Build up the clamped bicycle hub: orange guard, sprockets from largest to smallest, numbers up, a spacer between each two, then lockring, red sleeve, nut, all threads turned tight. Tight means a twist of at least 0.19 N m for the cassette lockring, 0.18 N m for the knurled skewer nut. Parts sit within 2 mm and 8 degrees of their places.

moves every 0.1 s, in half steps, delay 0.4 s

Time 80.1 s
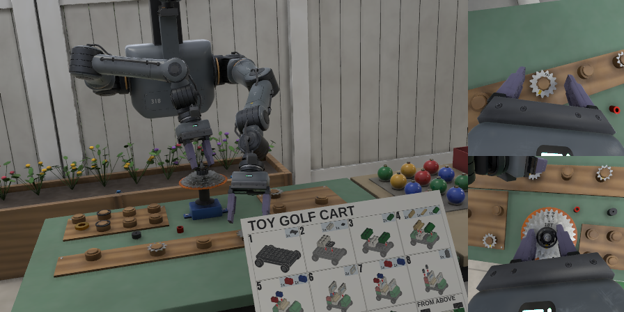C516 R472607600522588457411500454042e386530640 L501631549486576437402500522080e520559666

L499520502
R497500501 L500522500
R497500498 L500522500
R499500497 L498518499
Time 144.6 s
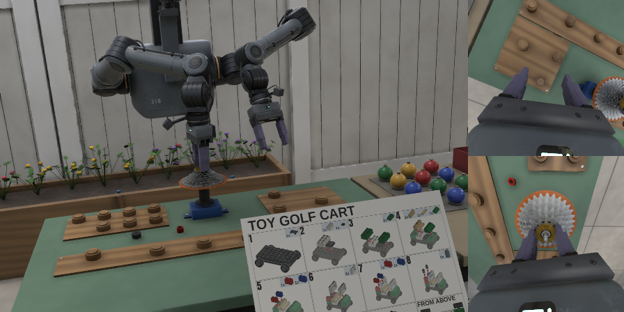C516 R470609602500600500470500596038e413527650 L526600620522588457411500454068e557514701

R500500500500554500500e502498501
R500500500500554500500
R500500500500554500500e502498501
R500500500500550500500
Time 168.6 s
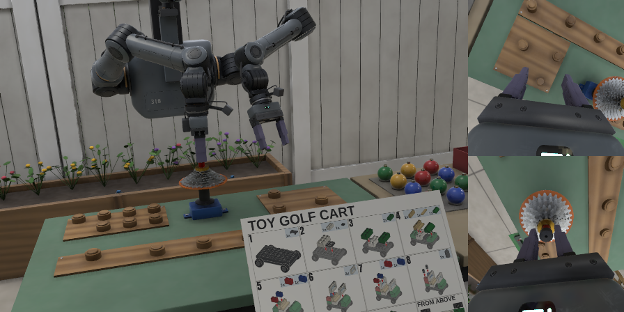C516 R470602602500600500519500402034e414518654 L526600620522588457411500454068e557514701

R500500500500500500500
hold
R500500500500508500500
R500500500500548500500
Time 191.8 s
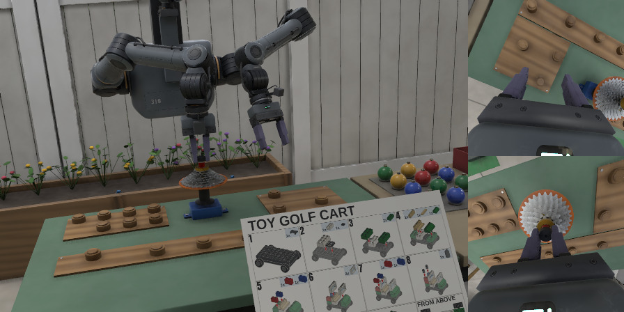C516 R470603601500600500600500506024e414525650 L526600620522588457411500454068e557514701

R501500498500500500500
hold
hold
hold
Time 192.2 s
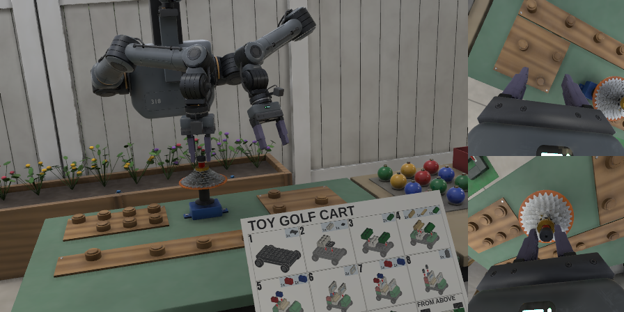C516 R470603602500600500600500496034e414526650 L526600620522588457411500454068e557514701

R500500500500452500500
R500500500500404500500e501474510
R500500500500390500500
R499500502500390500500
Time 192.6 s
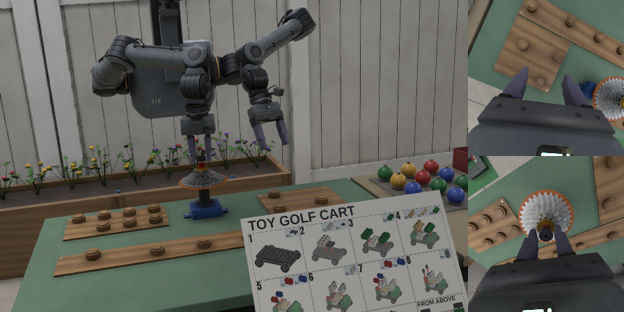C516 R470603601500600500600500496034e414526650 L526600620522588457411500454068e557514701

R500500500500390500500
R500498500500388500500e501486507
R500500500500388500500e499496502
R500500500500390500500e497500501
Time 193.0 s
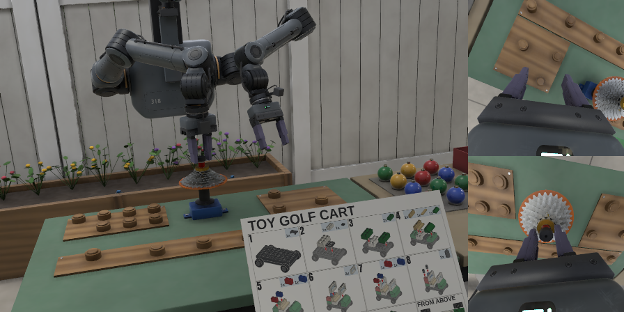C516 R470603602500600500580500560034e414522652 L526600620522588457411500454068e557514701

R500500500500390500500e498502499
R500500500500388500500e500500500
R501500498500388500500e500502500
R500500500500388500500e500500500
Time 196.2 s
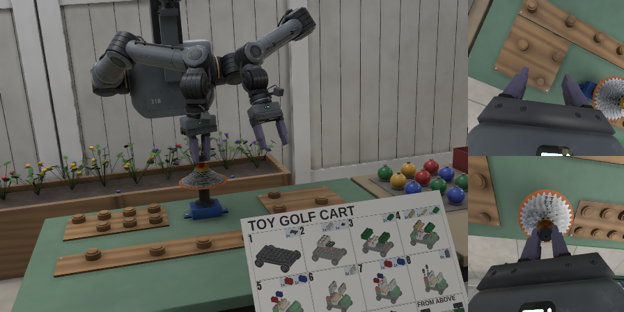C516 R470603602500600500408500462024e414523651 L526600620522588457411500454068e557514701

R498500499500616500500e496498500
R498500499500616500500e498502499
R498500499500614500500e503500499
R498500499499610502500e497500501
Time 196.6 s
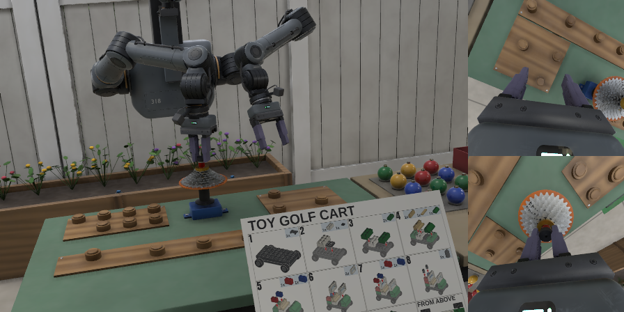C516 R470603602500600500412500548024e414524651 L526600620522588457411500454068e557514701

R498500499499588502500e499498502
R498500499500566500500
R500500500500556500500e497498501
R501500498500552500500
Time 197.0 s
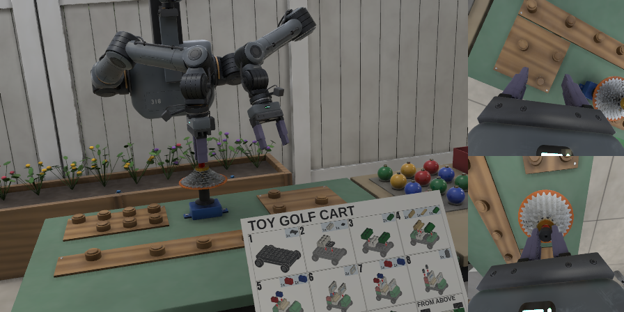C516 R470603602500600500480500598024e414524651 L526600620522588457411500454068e557514701

R501500498500552500500e502498501
R501500498500550500500
R501500498500532500500
hold
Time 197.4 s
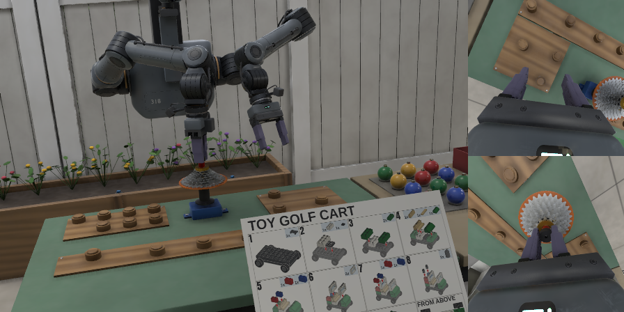C516 R470603602500600500530500595023e414523651 L526600620522588457411500454068e557514701

hold
R501500498500522500500e499498502
R501500498500538500500e498494503
R501500498500542500500
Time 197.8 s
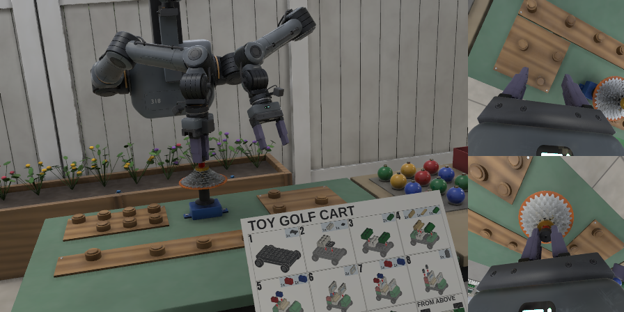C516 R470603602500600500555500584023e414524651 L526600620522588457411500454068e557514701

R501500498500542500500
R501500498500528500500
hold
hold
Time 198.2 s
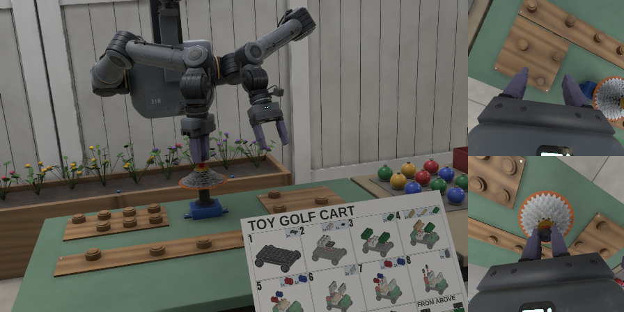C516 R470603602500600500568500573023e414523651 L526601620522588457411500454068e557514701

R501500498500522500500e496494503
R501500498500540500500
R499500497500544500500
R498500499500542500500
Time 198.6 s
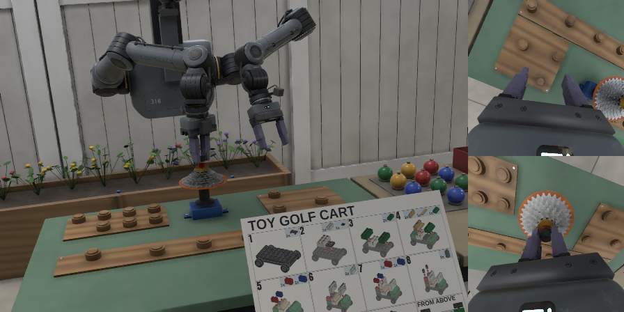C516 R470603602500600500578500563023e414524651 L526600620522588457411500454068e557514701

R498500499500526500500
R500500500500510500500
hold
hold
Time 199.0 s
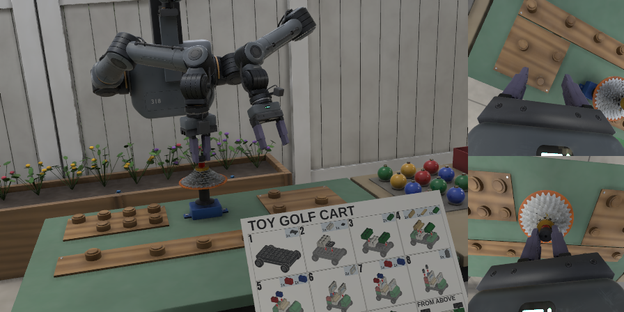C516 R470603602500600500591500542025e414524651 L526600620522588457411500454068e557514701

R498500499500502500513
hold
hold
hold
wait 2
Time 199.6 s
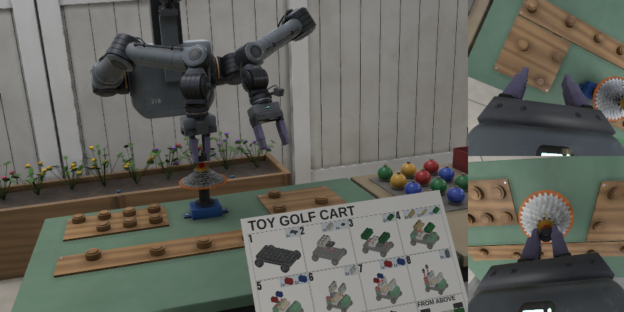C516 R470603602500600500594500535025e414525651 L526600620522588457411500454068e557514701

R501496503
R501488503e494484506
R497474505e494470510
R494458510e492464514
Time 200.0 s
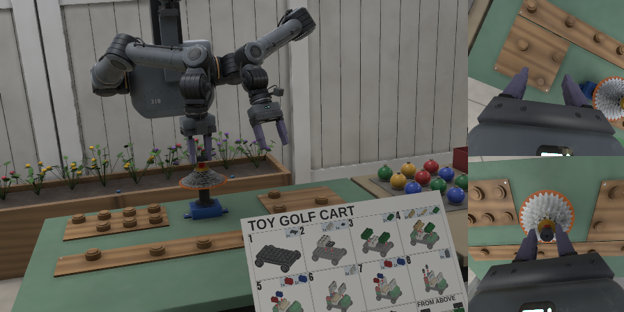C516 R470603601500600500594500534038e414525650 L526600620522588457411500454068e557514701

R493446512e489462515
R492438514e491454520
R486436513e486450522
R475442511e477458517
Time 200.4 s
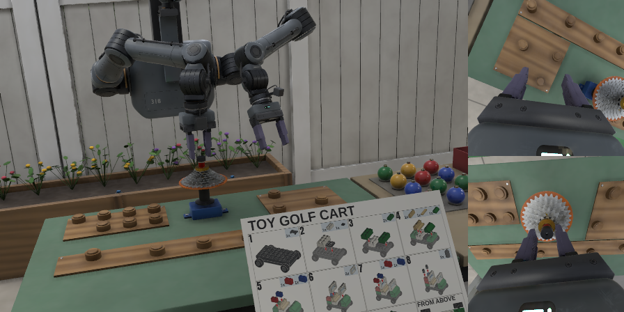C516 R470599602500600500594500534038e413522652 L526600620522588457411500454068e557514701

R459458507e459466504
R436478503e435472493
R413494495e412478485
R397508491e400486483
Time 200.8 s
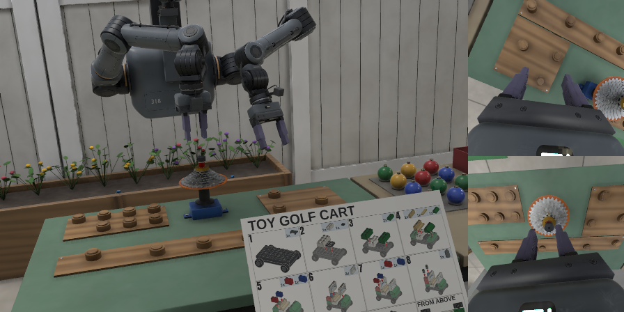C516 R467585605500600500594500534038e410512656 L526600620522588457411500454068e557514701

R394520489e399494484
R397530488e406504488
R402540486e414512491
R408552485e423520491
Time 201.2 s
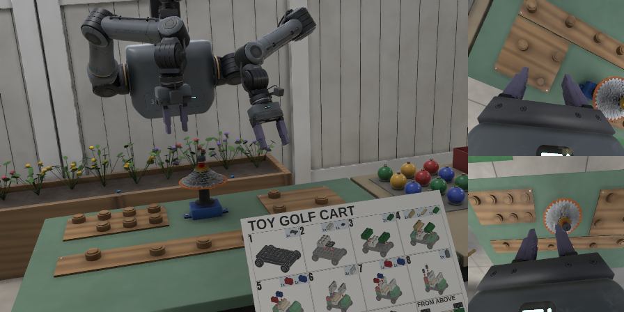C516 R451581605500600500594500534038e396505655 L526600620522588457411500454068e557514701

R415558484e431528489
R425556486e438534488
R441546487
R461530492
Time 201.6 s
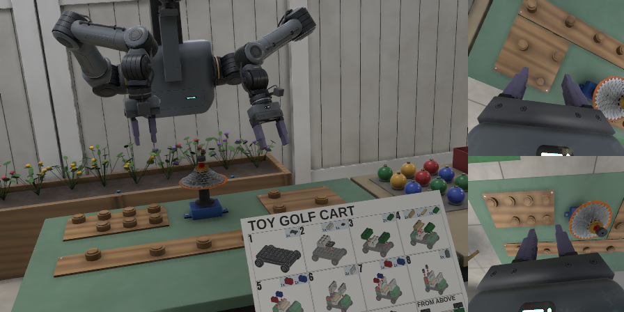C516 R428589602500600500594500534038e375506652 L526600620522588457411500454068e557514701

R480516495
R494506499
hold
hold
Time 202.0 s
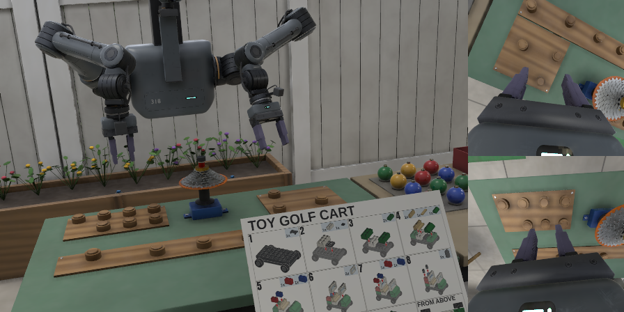C516 R413600599500600501594500534038e361512650 L526600620522588457411500454068e557514701

hold
hold
hold
hold
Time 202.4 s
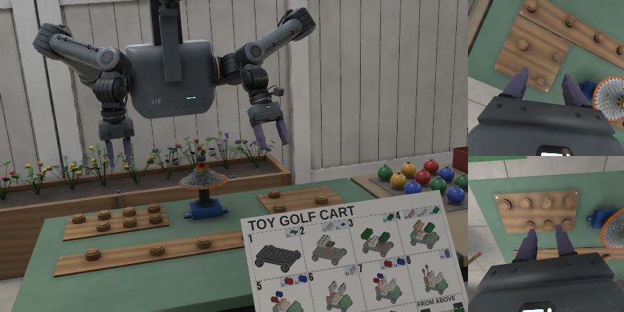C516 R412601599500600500594500534038e359513649 L526600620522588457411500454068e557514701

hold
hold
hold
hold
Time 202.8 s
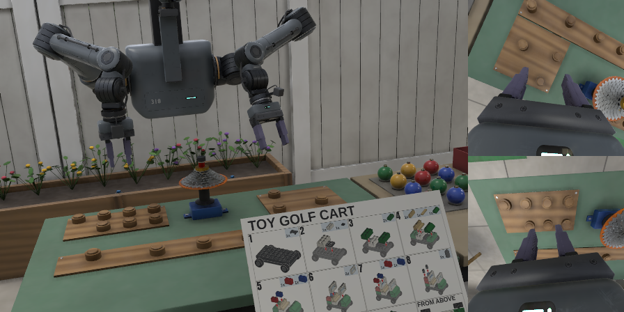C516 R412601599500600500594500534038e359513649 L526600620522588457411500454068e557514701

hold
hold
hold
hold
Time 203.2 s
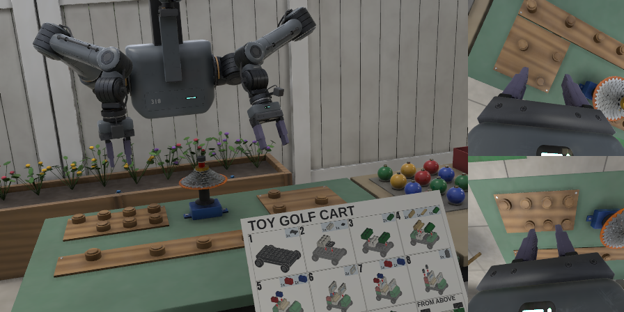C516 R412601599500600500594500534038e359513649 L526600620522588457411500454068e557514701

done
